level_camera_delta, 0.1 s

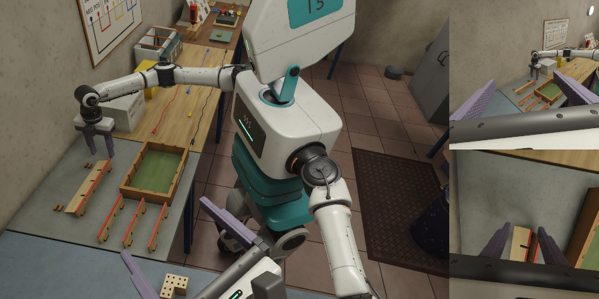R -402 832 812, 0 100 0, 99 0 -14, 61. L -46 401 233, -62 22 75, 75 -9 65, 128. Base. Camera 1733, 6 69 72, 100 -9 0

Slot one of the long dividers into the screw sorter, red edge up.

R500511500500500500500 L500500500 B500500500
